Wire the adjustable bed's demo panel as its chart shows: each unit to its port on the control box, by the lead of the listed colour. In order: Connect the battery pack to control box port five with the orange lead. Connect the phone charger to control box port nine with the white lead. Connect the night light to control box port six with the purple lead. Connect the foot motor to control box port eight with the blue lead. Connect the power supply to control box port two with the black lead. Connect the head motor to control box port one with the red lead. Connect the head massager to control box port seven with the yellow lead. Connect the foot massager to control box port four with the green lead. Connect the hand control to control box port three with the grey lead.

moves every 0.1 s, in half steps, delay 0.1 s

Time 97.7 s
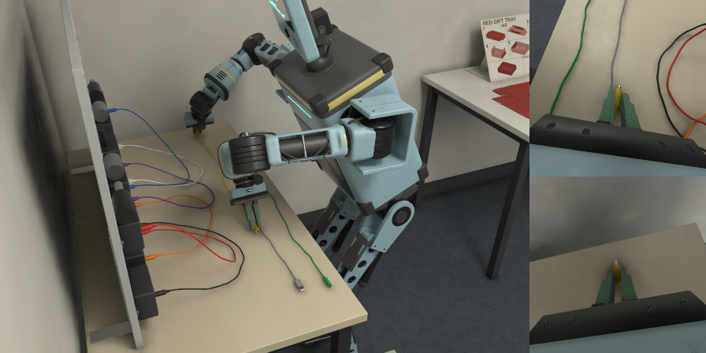C532 R420745738478582553593500538011e485664751 L485745573522582447408500462011e485659537

R489404470500492500500 L479400494500506500500
R484400455500490500500 L471392491499510499500
R483402438501486499500 L463394485499516499500e517414498
R485412423501482499500e479488492 L457402482497522500500e522406504
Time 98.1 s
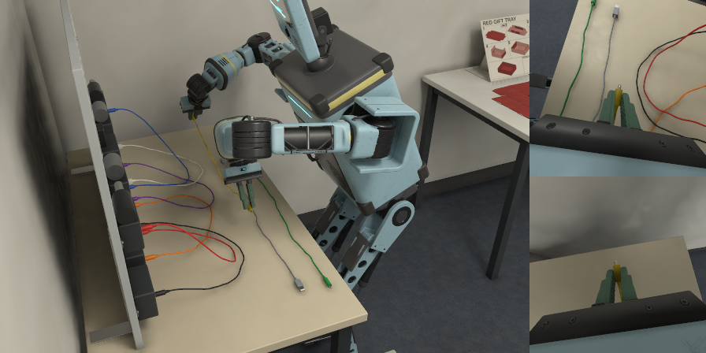C532 R417725732475582551590501543011e488663753 L480724572520582447406500466011e487646534

R491428409500478500500e457482479 L456420480499528501500e521430497
R498442395500476500500e446478473 L457436479500532500500e519450488
R501452387501474501500 L455446476500534500500e523448496
R504462384501472499500 L453454477500536500500e524450497
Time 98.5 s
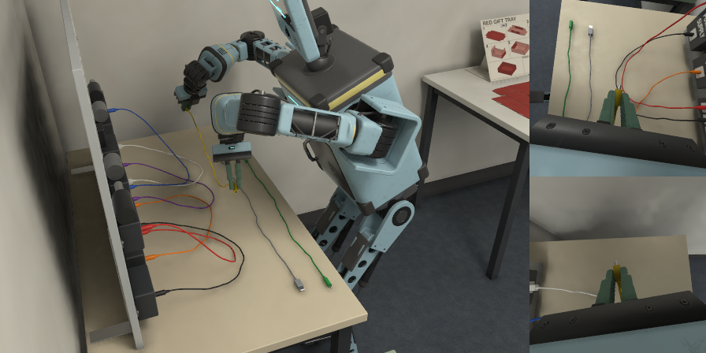C532 R415708712467582547582501558011e479659748 L471705568508582443401500486011e492630533

R503464383500472500500 L452454479500538500500e522464489
R502468381500470500500 L452458479500538500500e520476480
R495478376500464500500 L450466477499540501500
R489488376500458500500 L448472474499544501500
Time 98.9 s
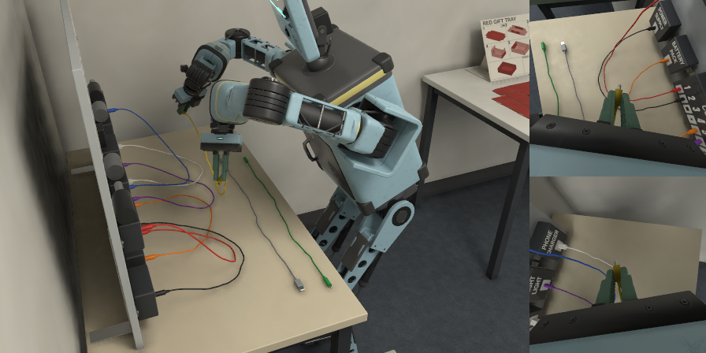C532 R416700686457582539567500574011e464653737 L460695563493582443401501514011e497621530

R484498376499454499500 L446474475500546500500
R481502376499450499500 L446476478500546500500e518504460
R481506378500450500500 L446480478500544500500e517510459
R479508380499450501500 L446482478500544500500
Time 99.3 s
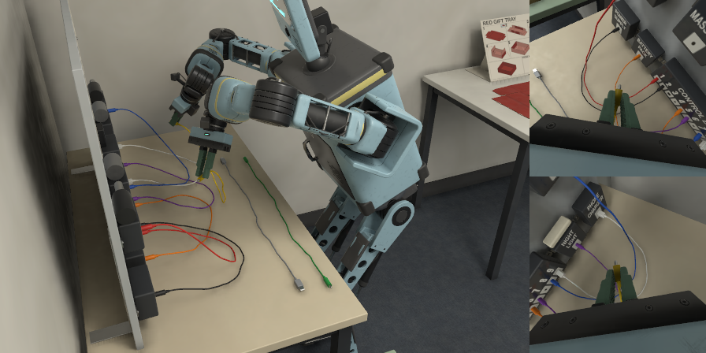C532 R412699658447582522538500592011e452649723 L448689557474582449411500546011e501620523

R476512380499450501500e467490438 L446482478501546501500
R475518384499450501500 L446484478501546501500
R467528387499450501500 L443486478499546501500
R460544394500452500500 L440492478499546501500
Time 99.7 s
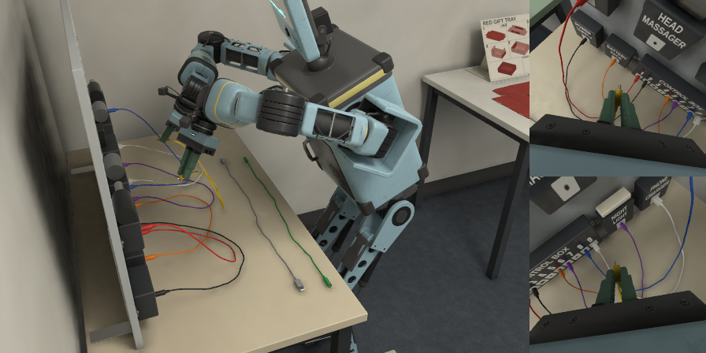C532 R408702632443582501502500600011e444648708 L437685552458582461432500573011e505622515

R456562408500458500500 L442500479500542500500
R454576423499464501500 L445506480500534500500
R457586445499476501500 L449510481501524501500
R463588464499486501500 L454514484501514501500
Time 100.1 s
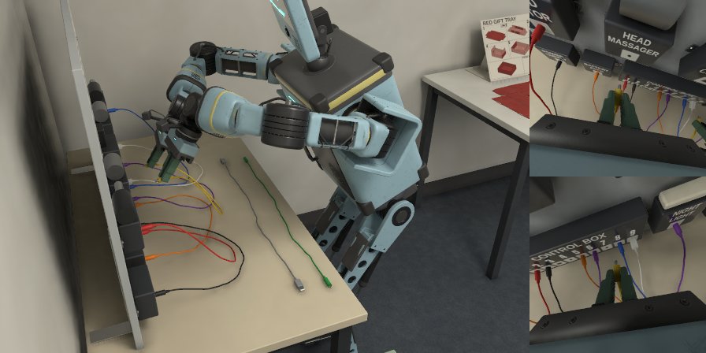C532 R399715611446582483470500595011e439654696 L424685547448582475458501591011e507627509

R467570478 L461514486
R469548490 L468512488
R476528494 L478508490
R486516496 L486504493
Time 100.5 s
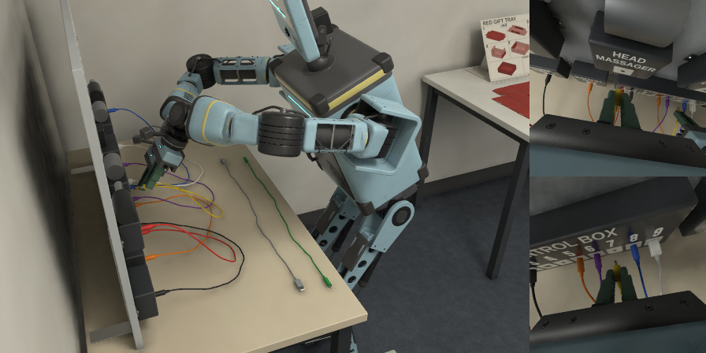C532 R392730605447582479464500593011e437663688 L415688544447582479463500593011e504631509

R493506498 L493502498
hold
hold
hold
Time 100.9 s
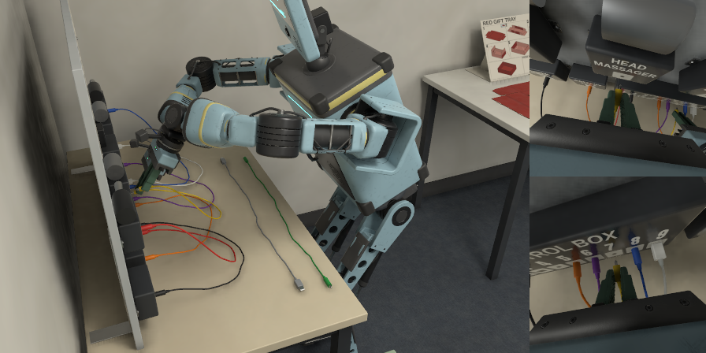C532 R390732604447582479464500593011e437664687 L413689543447582479463500593011e503632510

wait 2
R499500501 L499500499
R494500500501498501500 L496498498
R492502497 L490498498
R492502497 L490498498
R492502497 L489500496
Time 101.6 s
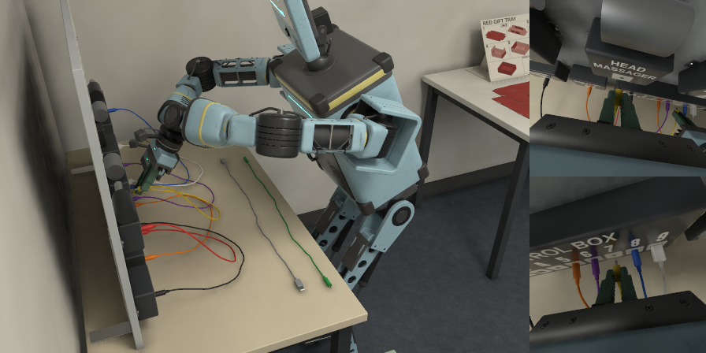C532 R389732604446582479463500593011e437664687 L412688543447582479463500593011e503633510

R492500497 L489500496
R493500495 L492500497
R492500497 L492498497
R489500496 L490498495
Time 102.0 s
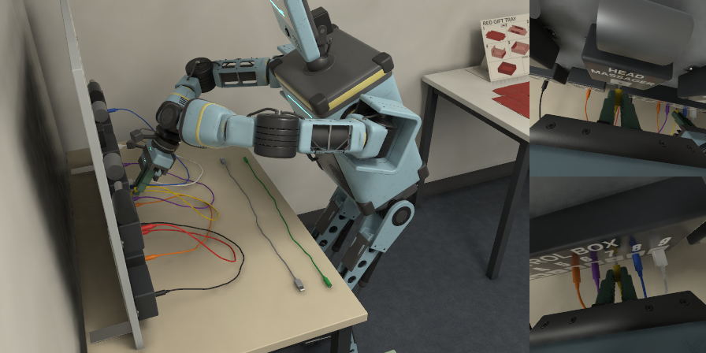C532 R387733603446582479463500593011e437664685 L410689542447582479463500593011e502633511

R489500496 L489500496
R487500498501500501500e498492491 L488500495
R483500496 L486500493e495498507
R482500495 L483500493e498494507
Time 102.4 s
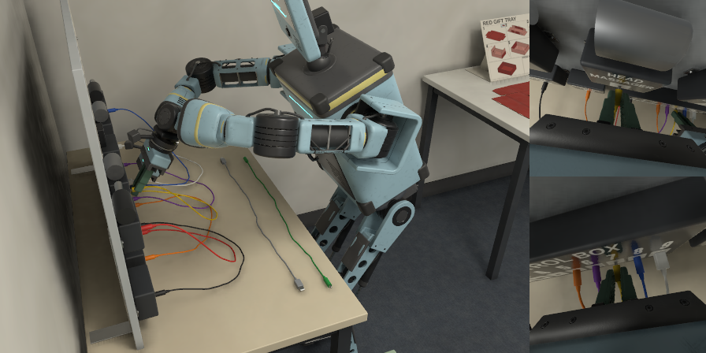C532 R386733602447582479463499593011e437664684 L409688542447582479463500593011e501634512

R479500494 L479500492
R476500491 L478500490
R474500491 L475500490
R478500493 L479500492
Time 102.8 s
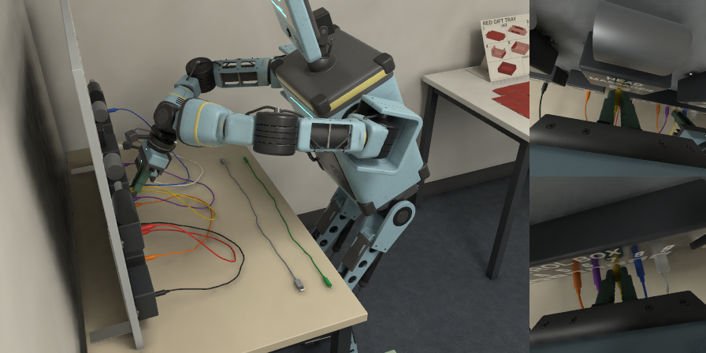C532 R385733602447583480463499593011e436663682 L407688541448583479463500593011e501634513

L479500492
hold
hold
R483500493497500505511 L486500493498500504511
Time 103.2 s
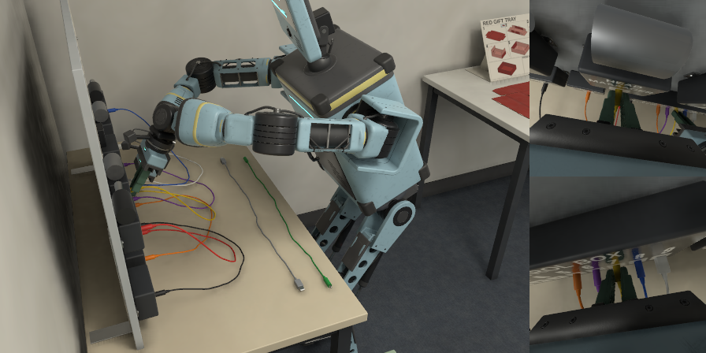C532 R385733602448583480463499593011e436663682 L407688541449583479463500593011e500634514

R489500496 L490500495
R497500500 L500504500
R507504505 L507504502
R507502502 L507502502
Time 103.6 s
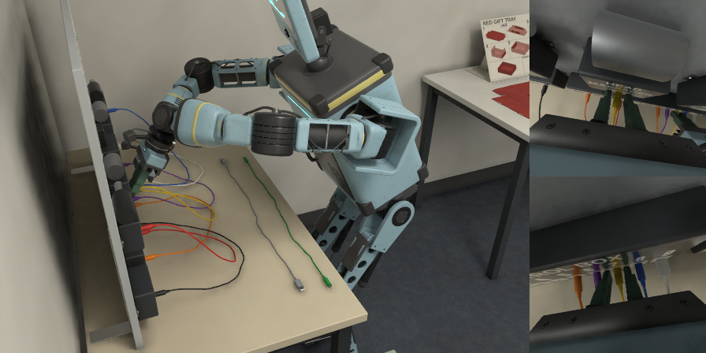C532 R384732602446582479463499593022e436663683 L406688541447582479463500593022e500633513

R507498502 L510498502
R517488507500504500500 L521488506500496500500
R529476515500510500500 L540476510500492500500
R552462526499518499500 L574466517500484500500
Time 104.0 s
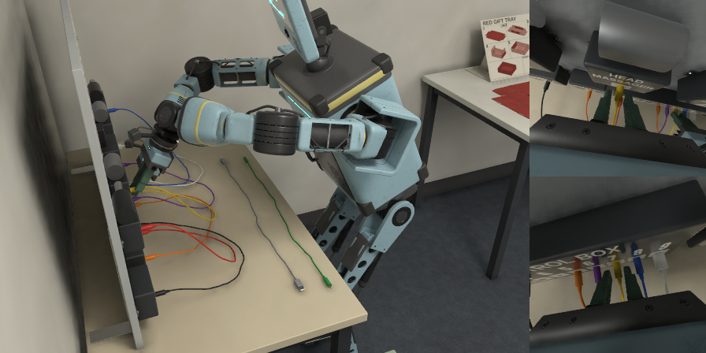C532 R387731603446582481465499594022e436663684 L410686542447582478461500592022e502632512

R573458537499528499500 L605468519500476500500
R584466541499536499500 L620484512500470500500
R585480542499542499500 L625508496500462500500e538468480
R581492540501544499500 L619528472500460497500e537480475
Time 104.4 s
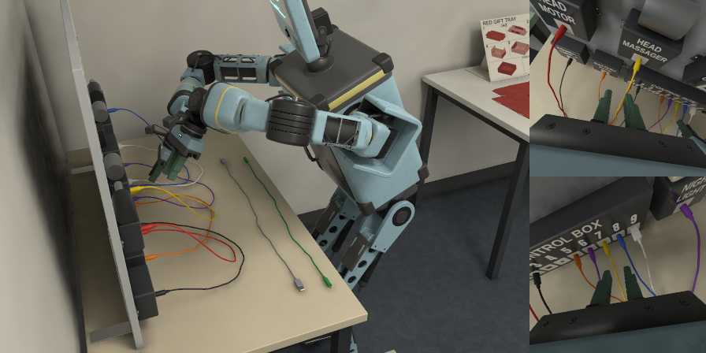C532 R403723611443582492487501599022e437659690 L433682545452582468444500583022e510624508

R582498542501546499500 L612540449500458497500
R582500542501546499500 L599550428500458497500
R581500540501544499500 L590552418501460499500
R583502539501544499500e496494474 L586554413501462499500e553522451
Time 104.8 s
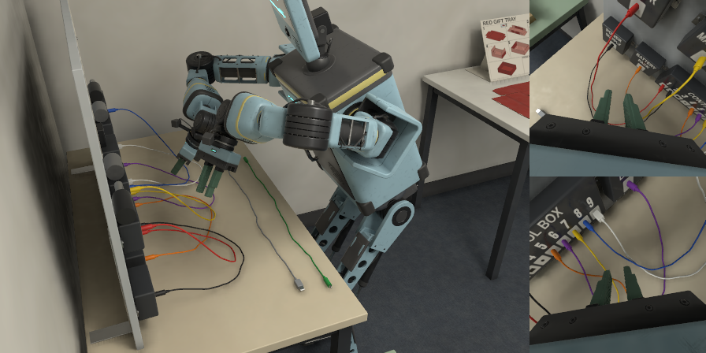C532 R421721620443582511521501598022e437659688 L456690533464582455422500562022e519623500

R584506541501544499500e495472464 L582554412499462499500e553526451
R585506539501544499500e497458457 L582552412499460499500e555536451
R585510539500546497500e500456455 L583554413499462499500e562538453
R587512541500546497500e503454449 L583552413500462500500
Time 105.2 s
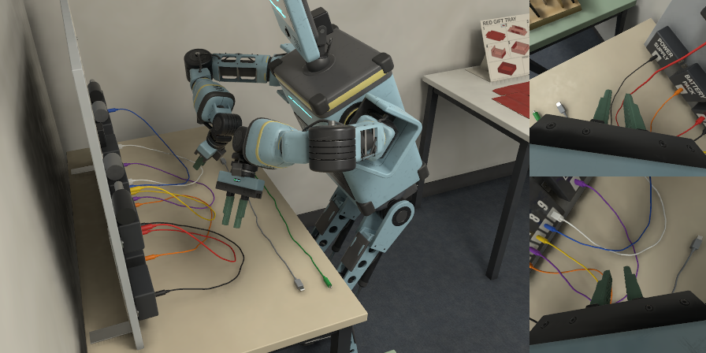C532 R439722629450582529551501586022e436655682 L475702514479582447407500537022e531629489

R587514541501544499500e503456449 L584552417500462500500e577564451
R585516539501544499500e504474454 L591554422500464500500
R584518538501546499500e501502465 L595558427499464499500
R580522536500546497500 L596558437500466500500e594566473
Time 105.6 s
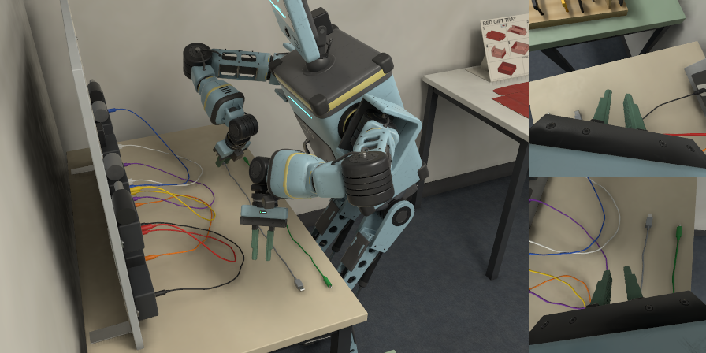C532 R457725637462582543576501565022e437647671 L495714496494582443400499510022e548642478

R576528534500546497500 L600562444501466499500e605576482
R566530530501542499500 L594564446500468500500e594566494
R555534523501538499500 L580564451499470499500e575550500
R539530517500528497500 L555552462499476499500
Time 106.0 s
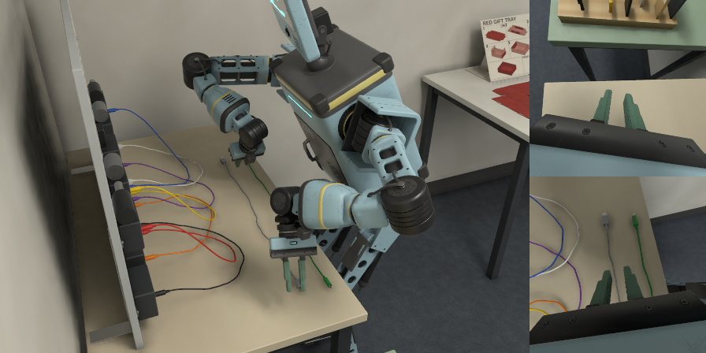C532 R473731644478582554593500537022e437654667 L516728483509582444401500484022e569656475

R519518510500518500500 L528532478500484500500
R508508506 L512514489
hold
L500500500
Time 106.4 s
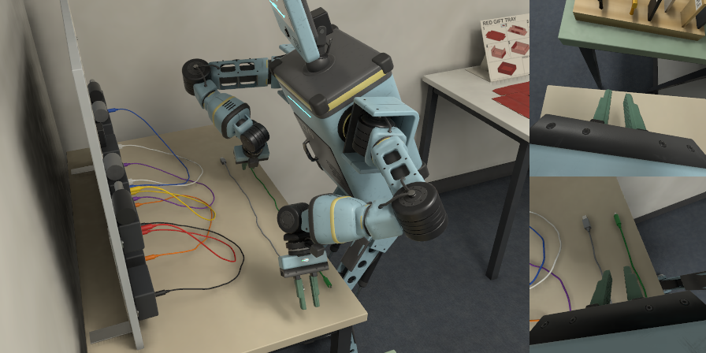C532 R477735646485582556597500526022e436659667 L522734479515582445403500474022e576660475

hold
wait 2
B499498501
B498494502
B495488505
